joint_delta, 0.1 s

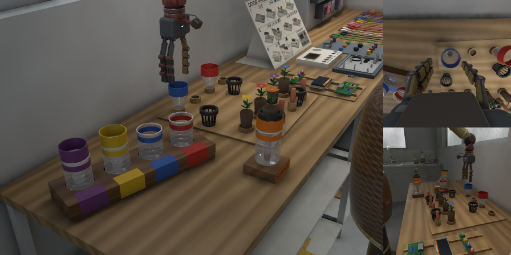R joints -19 44 20 63 1 53 -2, 728 247 154, -1 1 -100, 36 -93 -1, 82. Torso joints 295. Base. Camera -303 927 614, 72 -51 -47, -59 -81 -3

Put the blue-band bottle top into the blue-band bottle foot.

R505506501496491495496500 B500500500
